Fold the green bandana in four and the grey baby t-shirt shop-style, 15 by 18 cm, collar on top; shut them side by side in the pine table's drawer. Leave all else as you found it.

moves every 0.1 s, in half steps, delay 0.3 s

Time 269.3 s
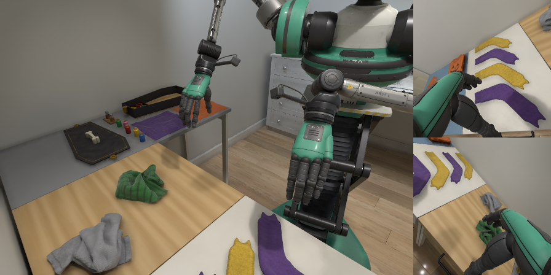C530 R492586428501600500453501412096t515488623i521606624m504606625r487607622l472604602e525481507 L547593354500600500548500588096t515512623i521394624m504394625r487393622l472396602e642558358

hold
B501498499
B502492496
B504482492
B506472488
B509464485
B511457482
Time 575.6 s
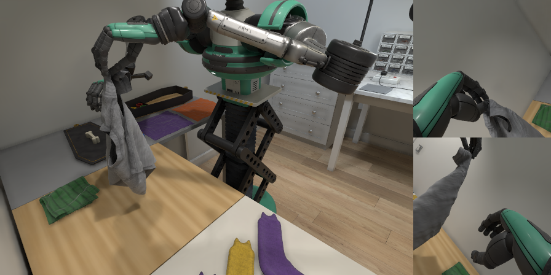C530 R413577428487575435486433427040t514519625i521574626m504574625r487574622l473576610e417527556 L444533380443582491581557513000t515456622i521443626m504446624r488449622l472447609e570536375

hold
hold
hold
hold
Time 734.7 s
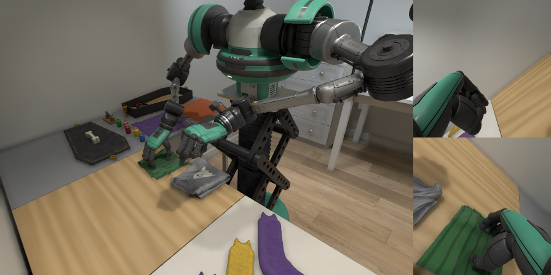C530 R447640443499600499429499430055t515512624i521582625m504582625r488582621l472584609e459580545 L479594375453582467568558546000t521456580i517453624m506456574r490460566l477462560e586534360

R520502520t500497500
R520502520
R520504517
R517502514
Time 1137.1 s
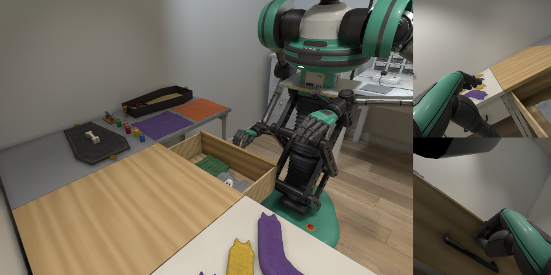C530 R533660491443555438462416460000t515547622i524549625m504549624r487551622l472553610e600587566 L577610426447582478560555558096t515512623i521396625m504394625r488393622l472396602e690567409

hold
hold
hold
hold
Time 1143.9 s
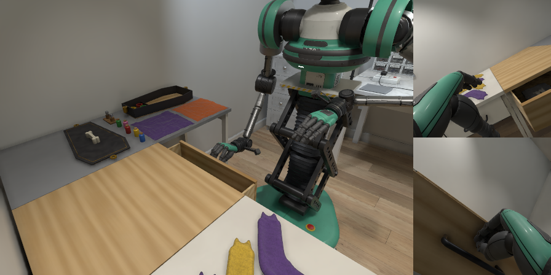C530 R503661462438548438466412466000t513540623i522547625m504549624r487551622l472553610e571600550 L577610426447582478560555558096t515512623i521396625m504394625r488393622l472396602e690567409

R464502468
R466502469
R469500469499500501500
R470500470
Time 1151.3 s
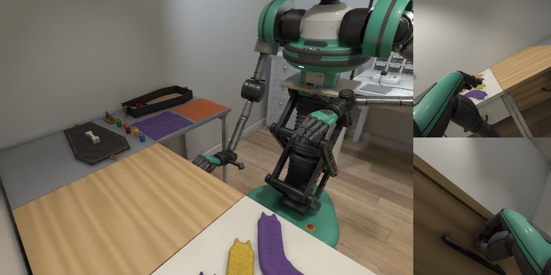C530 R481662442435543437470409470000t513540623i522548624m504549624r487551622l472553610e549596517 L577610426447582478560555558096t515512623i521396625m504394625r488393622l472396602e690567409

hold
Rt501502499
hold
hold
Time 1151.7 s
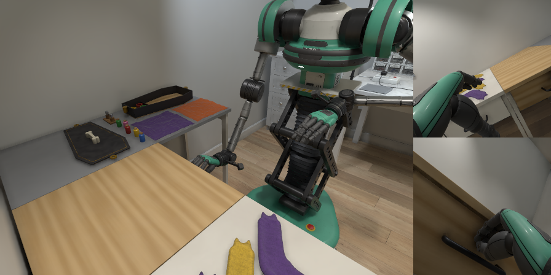C530 R480662441435543437470409470000t513540623i522548624m504549624r487551622l472553610e547595514 L577610426447582478560555558096t515512623i521396625m504394625r488393622l472396602e690567409

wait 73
R499498499
R501498501
R507498507i500503501
R513498513i500502501
R520498520501500499500
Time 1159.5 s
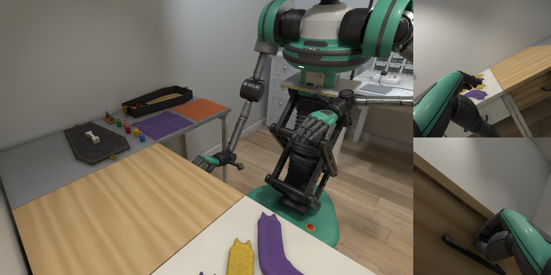C530 R480662441435543437469410470000t513540622i522548624m504549625r487551622l472553610e547595514 L577610426447582478560555558096t515512623i521396625m504394625r488393622l472396602e690567409

R524496524
R528496528503500497500t502515494i499492497m501496498
R530494530t504529486i498484493m501492496
R533492532503500497500t503522490i498488495m501494497
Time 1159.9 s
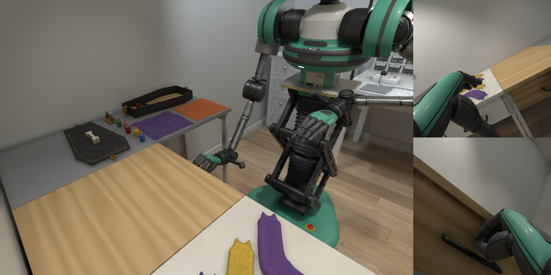C530 R483661444435544437469410470000t514541622i522551625m504550625r487551622l472553610e552598521 L577610426447582478560555558096t515512623i521396625m504394625r488393622l472396602e690567409

R534488534504500496500t502514494i501491496m500496498r500501500l500501500
R531486534506500494500t502497501i505504502m499510503r499513503l497511502
R526484531504498496500t499467505i502534504m499537504r499534505l496529502
R520484525503498494500t497444502i501552499m498548502r499545501l500547493
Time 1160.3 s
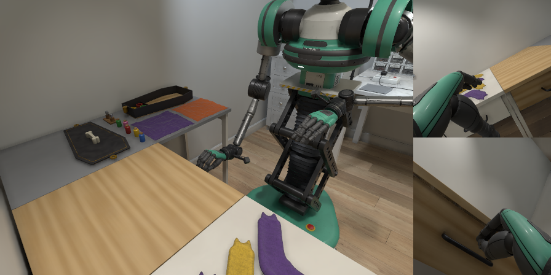C530 R489660450436546438467411468000t513546621i521551625m504550625r487551622l472553610e560601534 L577610426447582478560555558096t515512623i521396625m504394625r488393622l472396602e690567409

R517486523503498494500t500450500i501545496m501543497r501535498
R516486521t502469496i498528494
R513486521503500497500r501512497l502507496
R513484518504500496500t501496499
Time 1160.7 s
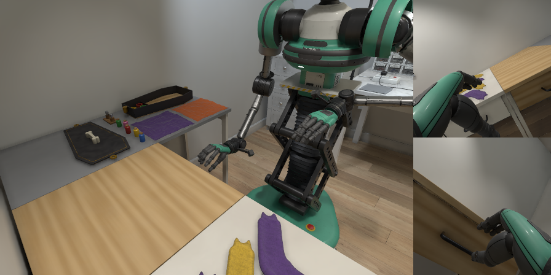C530 R494657456439551439464414465069t511506626i524588629m502591629r486590626l469592608e567600545 L577610426447582478560555558096t515512623i521396625m504394625r488393622l472396602e690567409

R513484518504498496500t501499500
R513484518503498494500i500504499
R511484517503498494500
R510482515504498496500t501501500i499502499
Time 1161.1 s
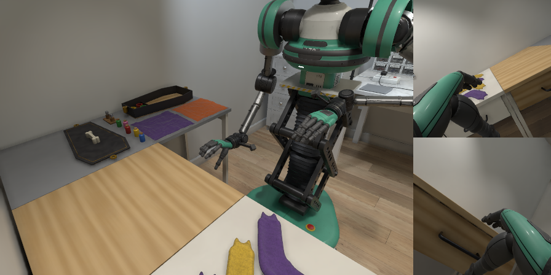C530 R497654460440554441461416462096t514486622i522603625m504607626r487606622l472603603e572599552 L577610426447582478560555558096t515512623i521396625m504394625r488393622l472396602e690567409

R510482515504498496500
R510482515504498496500
R511482514504498496500
R509482514504500496500
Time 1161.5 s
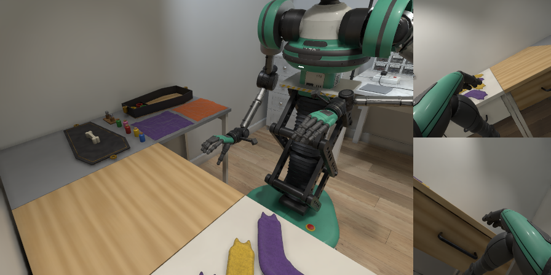C530 R500651463443558441459418459096t515487623i521606624m504607626r487607622l472603603e575597558 L577610426447582478560555558096t515512623i521396625m504394625r488393622l472396602e690567409

R509482514503500494500
R509482514503498494500
R509480514
R507480516503498497500
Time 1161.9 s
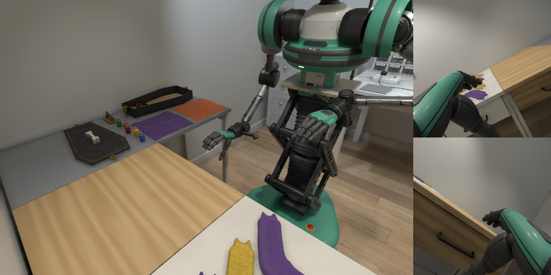C530 R502648466446561443457421457096t515488623i521606624m504607626r487607622l472603603e578595563 L577610426447582478560555558096t515512623i521396625m504394625r488393622l472396602e690567409

R507480516504498496500
R509480514506498494500
R510482515
R509482514503500494500
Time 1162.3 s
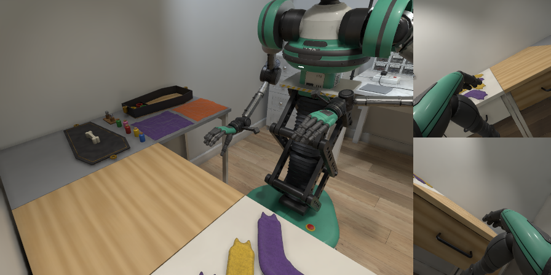C530 R503644469448564443455423454096t515488623i521606624m504607626r487607622l472603603e581592567 L577610426447582478560555558096t515512623i521396625m504394625r488393622l472396602e690567409

R507480516503498494500
R509480514504498496500
R507480516504498496500
R507478516504498496500
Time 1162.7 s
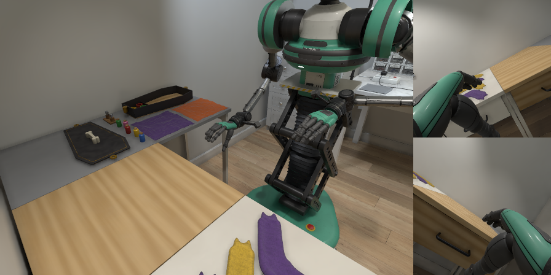C530 R505641472451568445452426452096t515488623i521606624m504607626r487607622l472603603e584590571 L577610426447582478560555558096t515512623i521396625m504394625r488393622l472396602e690567409

R509478514504498496500
R507478513504498496500
R507478513503498494500
R506478514503498494500
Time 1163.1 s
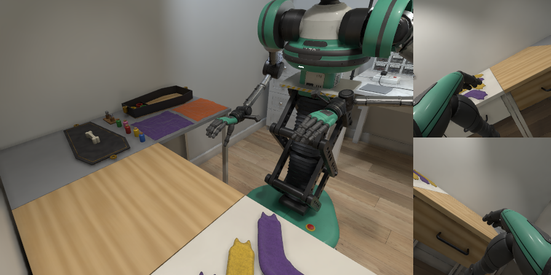C530 R507636475454571446451429449096t515488623i521606624m504607626r487607622l472603603e586586575 L577610426447582478560555558096t515512623i521396625m504394625r488393622l472396602e690567409

R506478514504500496500
R506478514504500496500
R507476513504498496500
R507476513504498496500
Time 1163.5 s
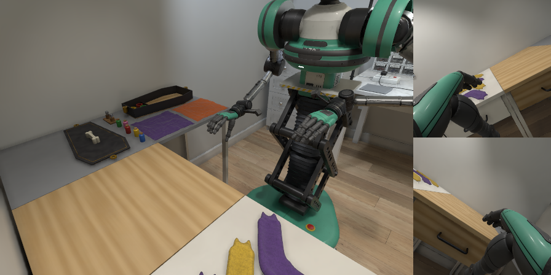C530 R509632478458574447449432447096t515488623i521606624m504607626r487607622l472603603e588583578 L577610426447582478560555558096t515512623i521396625m504394625r488393622l472396602e690567409

R506478511504498496500
R506480511503498494500
R504480510501498496500
R504486507503500497500
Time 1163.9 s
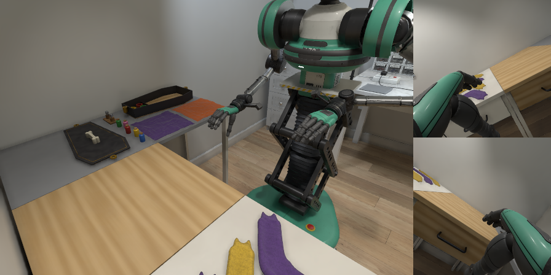C530 R510627481461577449447436444096t515488623i521606624m504607626r487607622l472603603e591579582 L577610426447582478560555558096t515512623i521396625m504394625r488393622l472396602e690567409

R501490504501500499500
R500494503
hold
hold
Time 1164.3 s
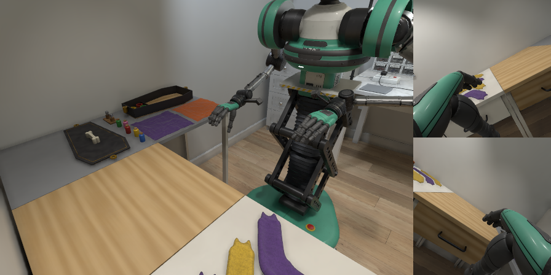C530 R511625483463579450446438442096t515488623i521606624m504607626r487607622l472603603e592577583 L577610426447582478560555558096t515512623i521396625m504394625r488393622l472396602e690567409

hold
hold
hold
hold
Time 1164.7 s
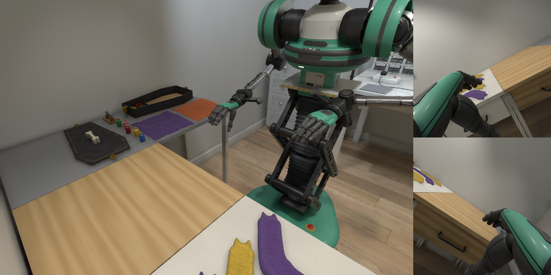C530 R511624483463578450446438442096t515488623i521606624m504607626r487607622l472603603e592577584 L577610426447582478560555558096t515512623i521396625m504394625r488393622l472396602e690567409

hold
hold
hold
hold
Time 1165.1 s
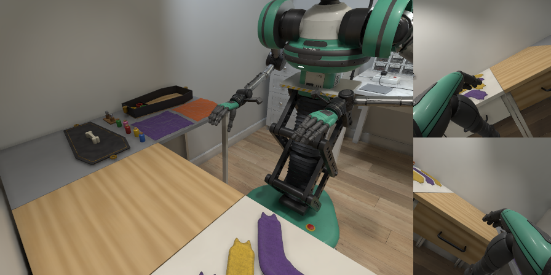C530 R511624483463578450446438442096t515488623i521606624m504607626r487607622l472603603e592577584 L577610426447582478560555558096t515512623i521396625m504394625r488393622l472396602e690567409

hold
